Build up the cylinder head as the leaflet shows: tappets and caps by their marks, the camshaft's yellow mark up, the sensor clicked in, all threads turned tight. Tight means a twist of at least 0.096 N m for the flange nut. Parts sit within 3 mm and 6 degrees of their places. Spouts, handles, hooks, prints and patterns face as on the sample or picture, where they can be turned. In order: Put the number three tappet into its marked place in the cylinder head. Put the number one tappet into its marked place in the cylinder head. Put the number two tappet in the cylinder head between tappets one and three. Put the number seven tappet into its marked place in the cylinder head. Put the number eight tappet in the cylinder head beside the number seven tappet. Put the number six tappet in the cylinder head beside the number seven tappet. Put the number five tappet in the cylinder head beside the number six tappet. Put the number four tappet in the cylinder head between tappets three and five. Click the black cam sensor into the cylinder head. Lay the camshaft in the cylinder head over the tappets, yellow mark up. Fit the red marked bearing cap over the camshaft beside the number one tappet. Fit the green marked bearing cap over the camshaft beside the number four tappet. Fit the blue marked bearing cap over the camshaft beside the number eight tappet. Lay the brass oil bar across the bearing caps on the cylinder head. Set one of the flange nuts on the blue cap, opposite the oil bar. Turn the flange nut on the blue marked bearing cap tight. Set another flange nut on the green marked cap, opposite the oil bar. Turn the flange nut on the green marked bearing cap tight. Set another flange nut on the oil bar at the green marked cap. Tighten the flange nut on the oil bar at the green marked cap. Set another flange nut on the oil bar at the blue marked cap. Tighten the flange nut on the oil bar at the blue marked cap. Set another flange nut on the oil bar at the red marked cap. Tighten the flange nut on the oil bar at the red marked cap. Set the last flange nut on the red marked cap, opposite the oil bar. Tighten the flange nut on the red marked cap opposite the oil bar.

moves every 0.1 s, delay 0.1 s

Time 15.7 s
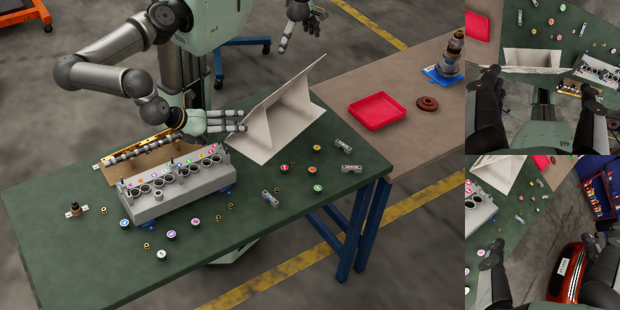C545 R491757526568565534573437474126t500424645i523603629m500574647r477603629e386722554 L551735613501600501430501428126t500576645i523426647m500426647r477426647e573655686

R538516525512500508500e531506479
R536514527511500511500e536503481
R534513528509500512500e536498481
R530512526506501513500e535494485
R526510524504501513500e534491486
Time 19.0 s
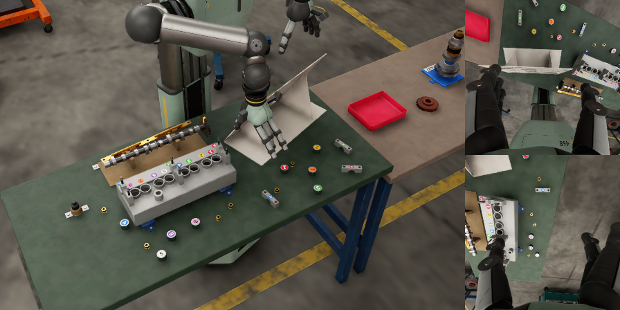C545 R514768533500600500568500427126t500424645i523603629m500574647r477603629e443679547 L551735613501600501430501428126t500576645i523426647m500426647r477426647e572655686

hold
hold
R503493503t500503500m500497500 L501490502
R507490505t500507500m500494500 L504481503
R516501509500501500500t500509500m500491500 L513482508e488489512
R526518512500502500500t500510500m500490500 L524488512500499500500e492491517
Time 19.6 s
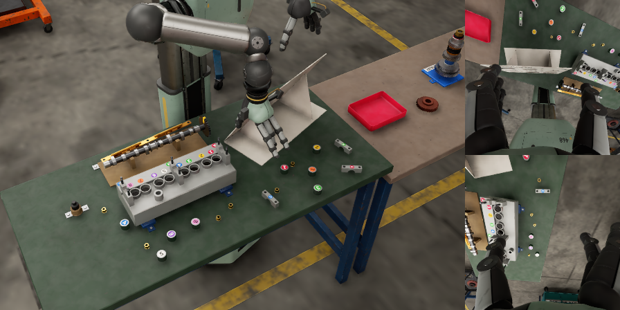C545 R516766534500600500568500427125t500428645i523603629m500570647r477603629e444678548 L552731613501600501430501428126t500576645i523426647m500426647r477426647e571654687

R534534515500503500500t500510500m500489500 L537502516500494500500e506501516
R539544516500504500500t500508500m500489500e542529492 L545517518500487500500e520511515
R541549517500506500500t500506499m500489499 L550527520500481500500e526517515
R540550517500507499500t500506499m500489499e543538496 L552531521500477500500e528519516
R538548517500507499500t500506500m500489500e542541499 L551531523500474500500
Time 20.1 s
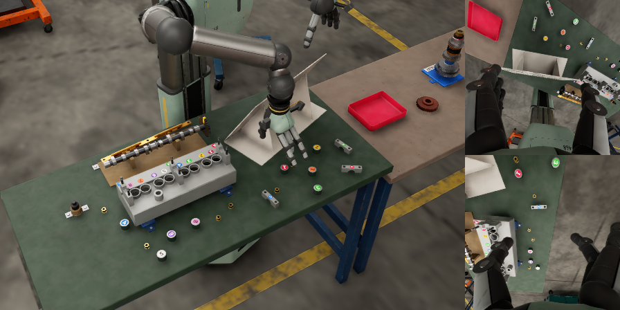C545 R534785541499600500563501422096t500440646i523603629m500554647r477603629e464689545 L572735621500600501444501417126t500576645i523426647m500426647r477426647e576655697

R536548517500507499500t500507500m500489500e543542504 L549530523500471499500
R537549517499507499500t500508500m500489500e544546509 L549530523500469499500
R538549516499508499500t500509500m500488500 L550531522500469499500
R538549515500507499500t500509499m500495500e541547519 L551531521500470499500
R538549515500506499500t500509499m500495500e541546526 L551530521500470499500
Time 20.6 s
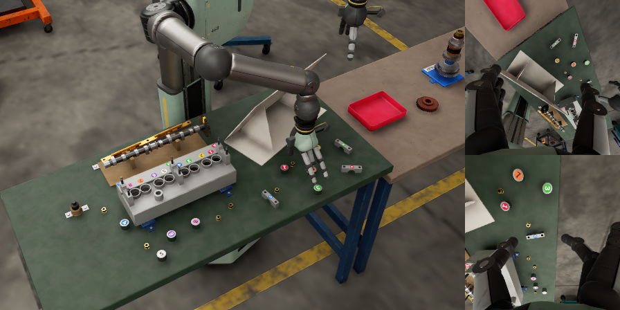C545 R555813549499600500551501414071t500449645i523603629m500538646r477603629e487712549 L600753632500600501495501400126t500576645i523426647m500426647r477426647e590668706

R534548514500506499500t500509500m500497500e537548530 L550530521499472499500
R528544511499504499500t500509500e533544533 L549529521499475499500
R517534507499502499500t500501500m500499500e524533528 L546527520500479499500e516525500
R508522503499501499500t500510499i500498502m500483497r500498502e513523519 L541525517500484499500e513523496
R501511500t500501500i500500501m500499500r500500501e506515509 L530518512500490499500
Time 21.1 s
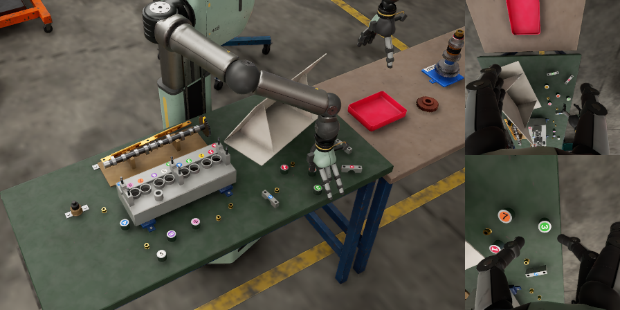C545 R573837556499600500544501410055t500460645i523603629m500533647r477603629e506734563 L629769643500600500544500410126t500576645i523426647m500426647r477426647e599680710

R498504500t500504500e504509505 L518510507500496499500
Rt500502500m500508501 L507504504500499499500
hold
Ri500501499r500501499
R499499501
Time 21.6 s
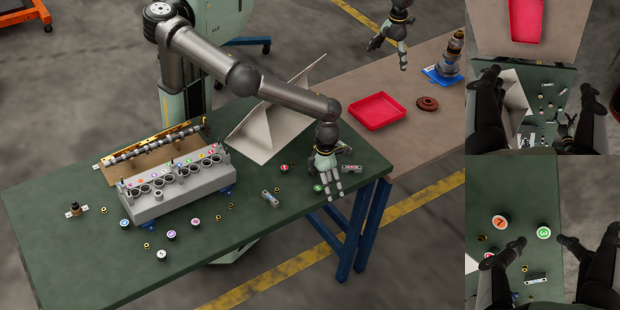C545 R574841556500600500544500410049t500465645i523601630m500532646r477601630e506738565 L639776647500600500552500415126t500576645i523426647m500426647r477426647e601685710

hold
Ri500502498r500502498
hold
L498499500
hold
hold
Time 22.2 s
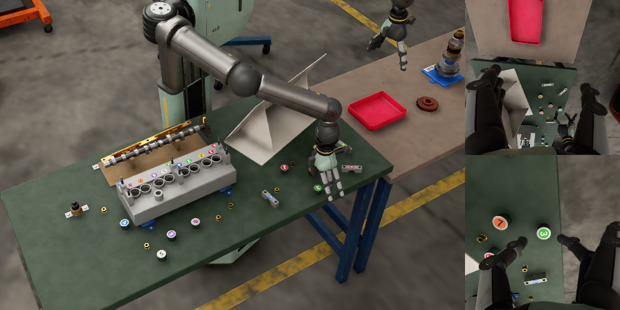C545 R574841556500600500544500410050t500465645i523601631m500532646r477601631e506738565 L639776647500600500552500415126t500576645i523426647m500426647r477426647e601685710

R497498500 L497499500
R496498499 L496498500
hold
hold
hold
hold
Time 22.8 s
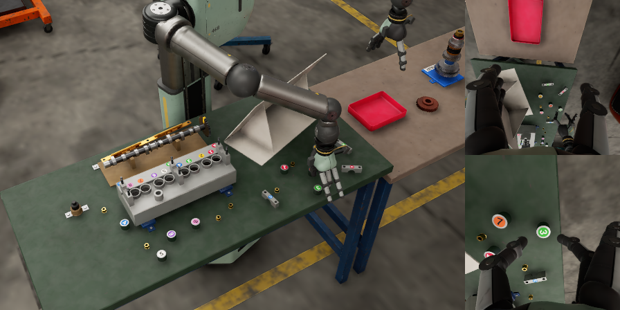C545 R573841556500600500544500410050t500465645i523601631m500532646r477601631e506738564 L638775647500600500552500415126t500576645i523426647m500426647r477426647e601685710

R497505499t500503500i500502498m500497500r500502498
R497512498t500504500m500495500
R497518499t500504500
R498519500t500505500m500495500
R497513500500500500500m500495500
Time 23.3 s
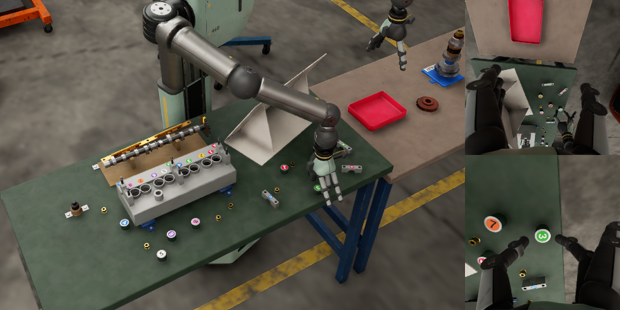C545 R573847555500600500544500410042t500468645i523600631m500528646r477600631e507741566 L638775647500600500552500415126t500576645i523426647m500426647r477426647e601685710

R498505500t500504500
Rt500504500m500496500
Rt500504500m500496500
Rt500504500m500496500
Rt500504500m500496500
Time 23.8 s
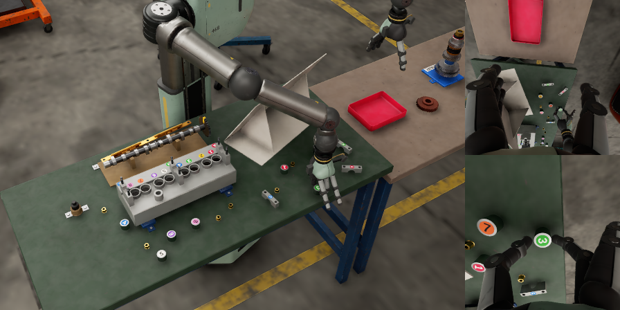C545 R573849555500600500544500410031t500474645i523600631m500522646r477600631e508744568 L638775647500600500552500415126t500576645i523426647m500426647r477426647e601685710

Rt500504500m500496500
Rt500500501m500499500
Rt500504499i500501499m500493498r500501499
Rt500509497i500498502m500485495r500498502
Rt500513495i500495504m500481492r500495504
Ri500493505m500482493r500493505
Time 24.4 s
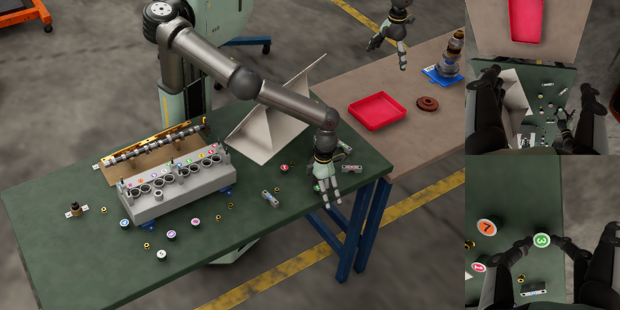C545 R573849555500600500544500410025t500476645i523599633m500519646r477599633e507744568 L638775647500600500552500415126t500576645i523426647m500426647r477426647e601685710

Rt500513496i500493505m500481493r500493505
Rt500509498i500493505m500487496r500493505
R498495501t500505499i500493504m500492498r500493504
R498488501i500493504r500493504
R498479500
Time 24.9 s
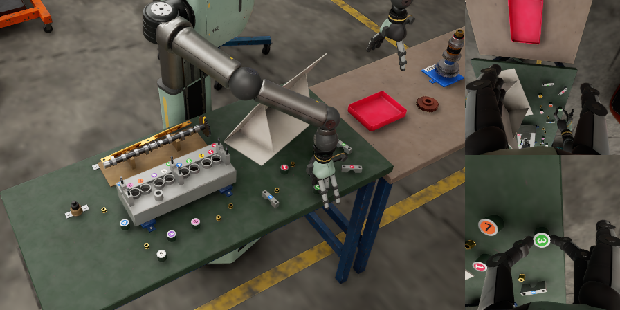C545 R573848555500600500544500410025t500476645i523588640m500519647r477588640e507744568 L638775647500600500552500415126t500576645i523426647m500426647r477426647e601685710

R497471500500501500500i500495503r500495503
R498470500
R498475500500501500500
R498484501
R498492501
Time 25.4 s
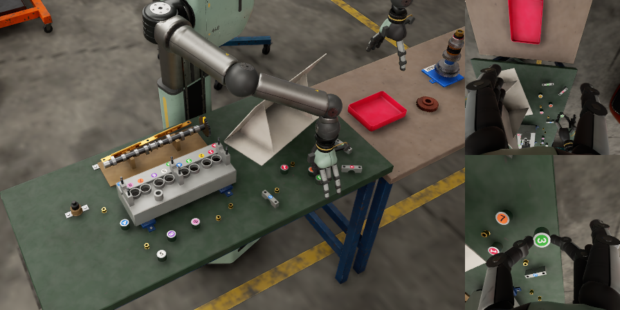C545 R573835555500600500542500409025t500476645i523582644m500519647r477582644e505736563 L638775647500600500552500415126t500576645i523426647m500426647r477426647e601685710

hold
R498499500
hold
B497502500
B489510500
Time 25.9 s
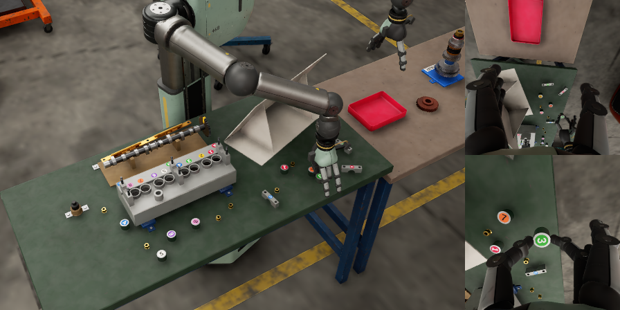C545 R573834555500600500542500409025t500476645i523582644m500519647r477582644e505735562 L638775647500600500552500415126t500576645i523426647m500426647r477426647e601685710

B477521500
B469529500
B468529501
B473524501
B485514500
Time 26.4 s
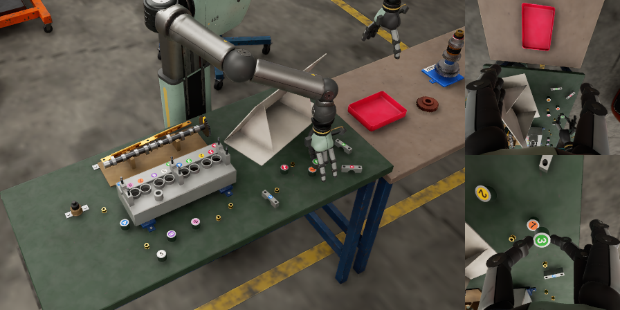C545 R572833575500600499543499410025t500476645i523582644m500519647r477582644e503735578 L637775667500600499552499415126t500576645i523426647m500426647r477426647e600685727

hold
hold
hold
hold
hold
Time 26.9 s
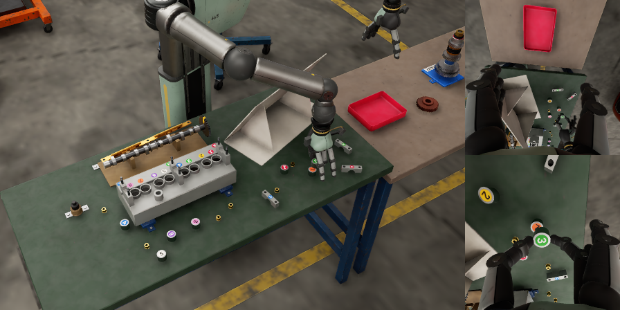C545 R572836574500600501542501409025t500476645i523582644m500519647r477582644e503735584 L637776665500600501552501415126t500576645i523426647m500426647r477426647e600685730

hold
hold
R498501498
hold
R498500499 L498499498
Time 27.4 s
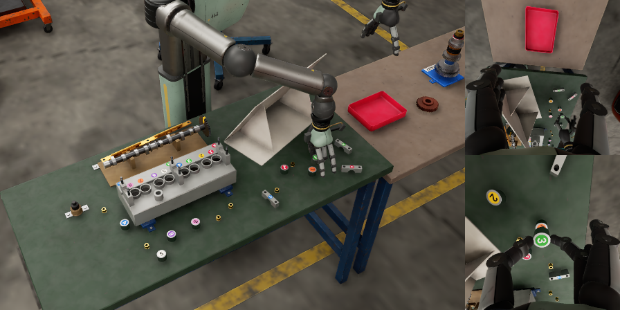C545 R572834577500600500543500410025t500476645i523582644m500519647r477582644e504735584 L637775669500600500552500415126t500576645i523426647m500426647r477426647e600685732

R493497499
R484495497
R471493490
R457492482500499500500
R447491477
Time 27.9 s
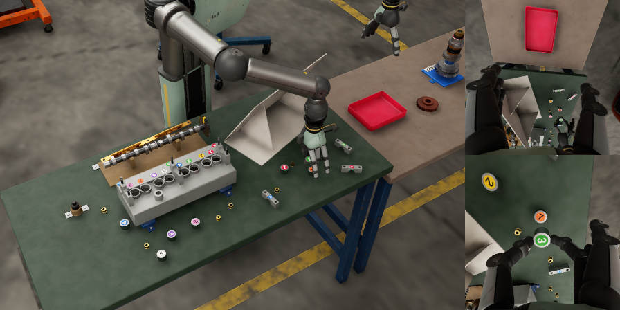C545 R564833573500600499543500410025t500476645i523582644m500519647r477582644e497734577 L637775669500600500552500415126t500576645i523426647m500426647r477426647e600685732

R442491475501499500500e449490467
R442490476t500507498m500490496e449489472
R441489476500498500500t500506498m500491497e445489477
R441489476m500490497e447491481
R442490476500498500500m500491497e447493486
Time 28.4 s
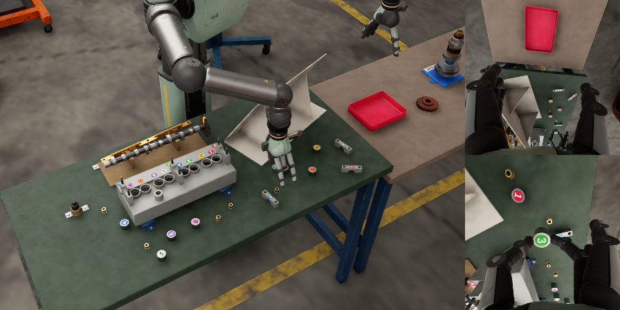C545 R532828560500600500545499411025t500476645i523582644m500519646r477582644e467729560 L637775668500600500552500415126t500576645i523426647m500426647r477426647e600685732

R441492480e447494490
R440490484500499500500
R437490493500498501500
R437490503500498501500
R439490512
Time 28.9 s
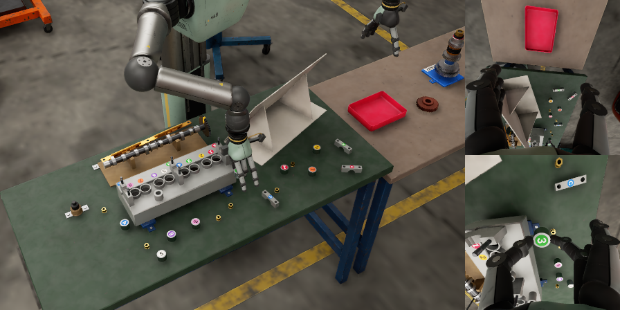C545 R499823553500600500548500412025t500476645i523582644m500519646r477582644e434725556 L637775668500600500552500415126t500576645i523426647m500426647r477426647e600685732

R440491518500499500500
R443494521
R447499520500499501500
R461505515
R478510509
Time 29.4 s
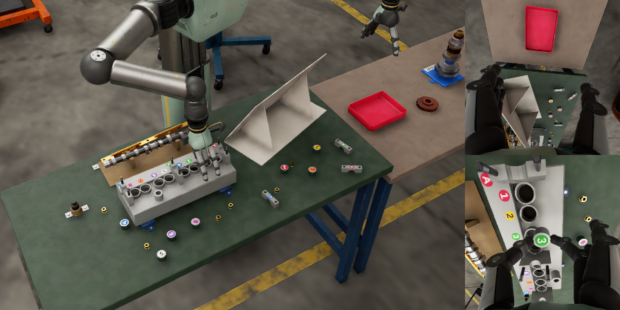C545 R469821563500600500550500413025t500476645i523582644m500519646r477582644e402725564 L637775668500600500552500415126t500576645i523426647m500426647r477426647e600685731

R491510504
R496506502
hold
hold
hold
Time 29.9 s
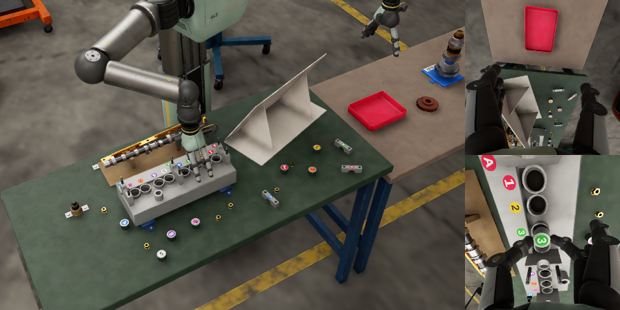C545 R465824564500600500550500413025t500476645i523582644m500519646r477582644e396727567 L637775668500600500552500415126t500576645i523426647m500426647r477426647e600685731

hold
hold
hold
hold
R500499501
R501499502
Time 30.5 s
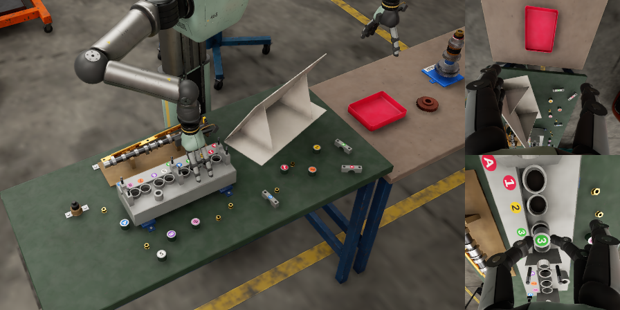C545 R465824564500600500550500413025t500476645i523582644m500519646r477582644e397727567 L637775668500600500552500415126t500576645i523426647m500426647r477426647e600685731

R501500502
hold
R500499501
hold
R499499501
R498501502
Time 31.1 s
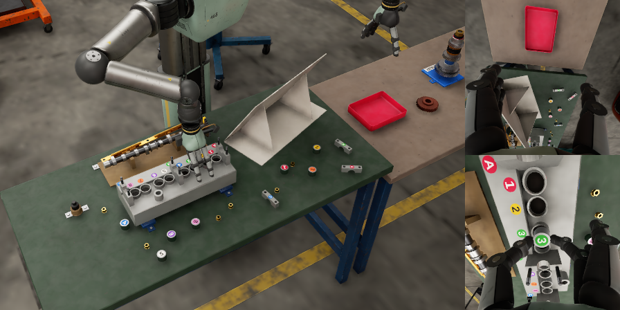C545 R465824564500600500550500413025t500476645i523582644m500519646r477582644e397727567 L637775668500600500552500415126t500576645i523426647m500426647r477426647e600685731

R497503502499500501500
R498504502
R499504502
R499504501
R499505501
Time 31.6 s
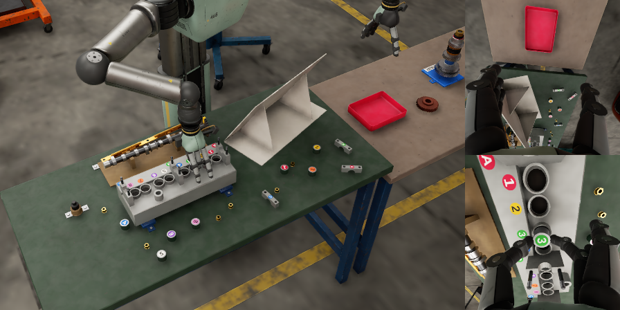C545 R465827565499600499550500413025t500476645i523582644m500519646r477582644e398727566 L637775668500600500552500415126t500576645i523426647m500426647r477426647e600685731

R500506501
R500506501e506497496
R499504501e503497498
hold
hold
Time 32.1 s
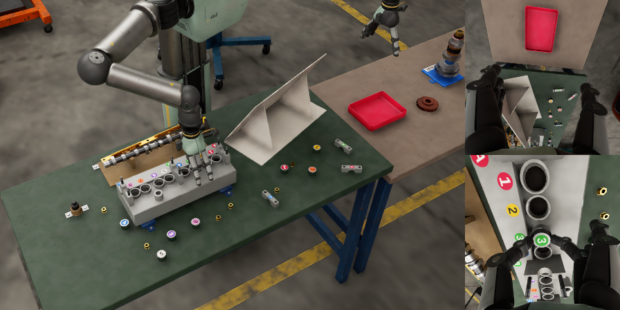C545 R464830565499600499550500413025t500476645i523582644m500519646r477582644e399727566 L637775668500600500552500415126t500576645i523426647m500426647r477426647e600685731

hold
R500500501t500503499m500495498
Rt500501500m500499500
Rt500499500m500501500
hold
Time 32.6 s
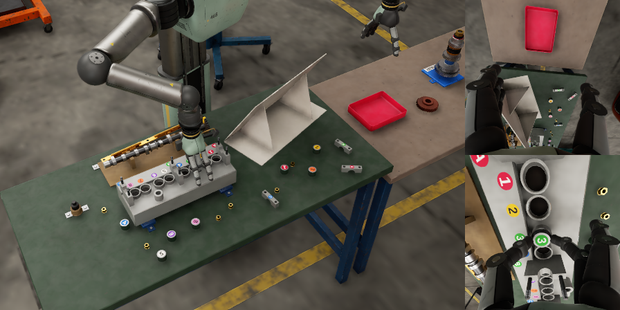C545 R465830565499600499550500413027t500476645i523582644m500520647r477582644e399727566 L637775668500600500552500415126t500576645i523426647m500426647r477426647e600685731

Rt500499500m500501500
Rt500499500m500501500
Rt500495500m500504500
Rt500492500i500510494m500509500r500510494
Rt500490500i500513492m500511500r500513492
Rt500493500i500513492m500508500r500513492
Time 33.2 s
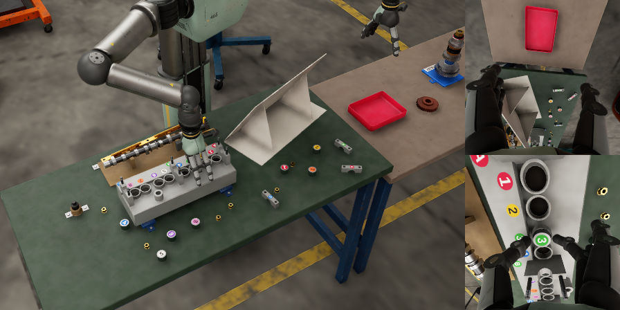C545 R465830565499600499550500413039t500470645i523586641m500527647r477586641e399727566 L637775668500600500552500415126t500576645i523426647m500426647r477426647e600685731

Rt500497500i500511492r500511492
Rt500499500i500508493r500508493
R501495501
R505487500i500504496r500504496
R514484499500497500500i500505495r500505495
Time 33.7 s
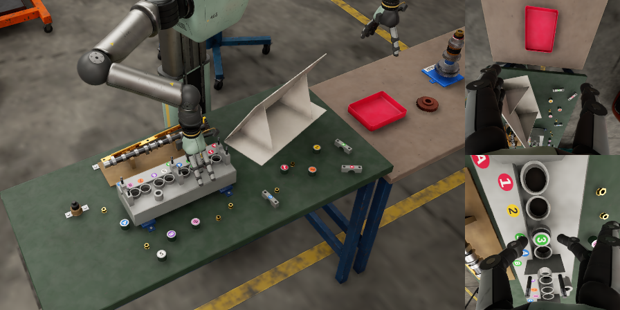C545 R465828564499600499550500413049t500466645i523597634m500533647r477597634e399727566 L637775668500600500552500415126t500576645i523426647m500426647r477426647e600685731

R525488498500492500500
R537494496500483500500
R547500493500472501500
R553504493500462500500
R554505494500455500500e559497487
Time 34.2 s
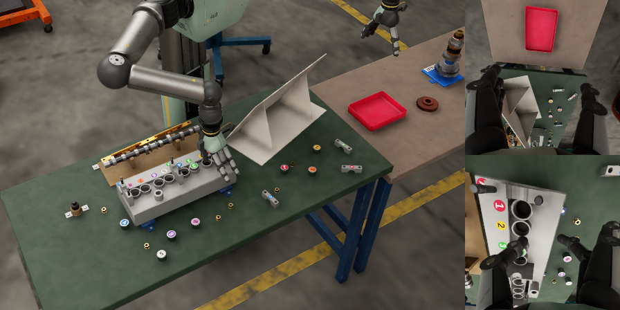C545 R484825561499600499575501434049t500466645i523598633m500533647r477598633e414725559 L637775668500600500552500415126t500576645i523426647m500426647r477426647e600685731

R552505496499452500500e558497492
R550505498499451499500e554496496
R547506502500451499500
R547505505500450499500
R546506510499450499500
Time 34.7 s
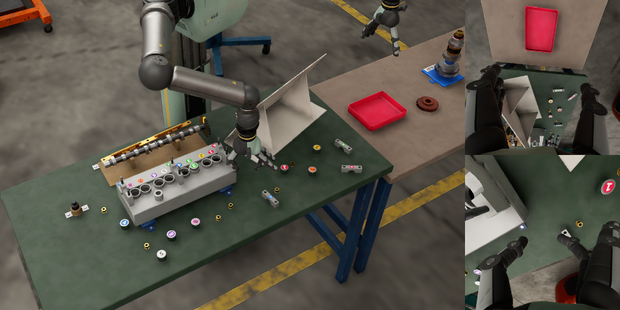C545 R512828560499600500598501519049t500466645i523598633m500533647r477598633e444724555 L637775668500600500552500415126t500576645i523426647m500426647r477426647e600685732

R545505516499450499500e550497509
R543506525500451499500e550496513
R542506534500452500500
R536510538500458500500
R531514535500466499500
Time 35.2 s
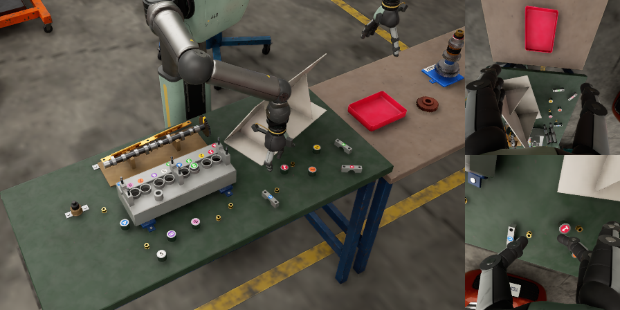C545 R537832572499600500543501590049t500466645i523598633m500533647r477598633e471723561 L637775668500600500552500415126t500576645i523426647m500426647r477426647e600685732

R521518525500476499500
R510518513500487499500
R503514505500495499500
R500507501
hold
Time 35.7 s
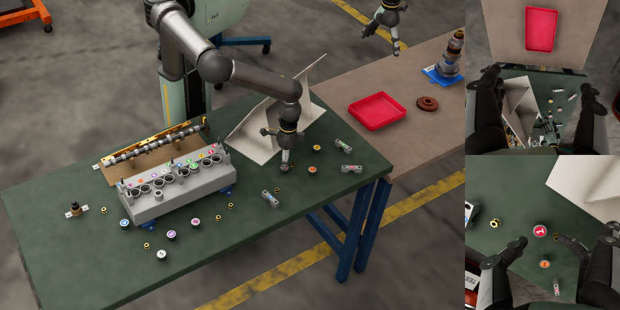C545 R546841581500600500513500599049t500466645i523598633m500533647r477598633e485728568 L637775668500600500552500415126t500576645i523426647m500426647r477426647e600685732

R498500500500500500500
hold
hold
R499499500
hold
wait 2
